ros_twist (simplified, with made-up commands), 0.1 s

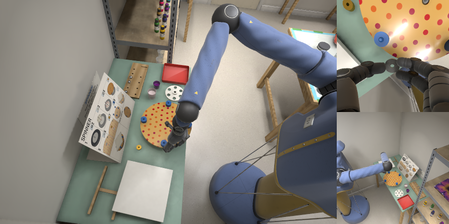R 656 137 107, 1 0 -100, -46 -89 0, 21, tips 0 -26 159, 15 17 160, -15 17 160. Base. Camera 599 550 1114, 14 -50 -85, -93 -37 6

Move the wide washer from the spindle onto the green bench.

twist: {linear: {x: -0.078, y: 0.100, z: -0.187}, angular: {x: 0.06, y: -0.03, z: -0.74}}
gripper: {position: 0.006}
thumb: {thumb_x: 0.000, thumb_y: 0.000, thumb_z: 0.000}
index: {index_x: 0.000, index_y: 0.000, index_z: 0.000}
middle: {middle_x: 0.000, middle_y: 0.000, middle_z: 0.000}
cmd_vel: {linear: {x: 0.000, y: 0.000}, angular: {z: 0.00}}
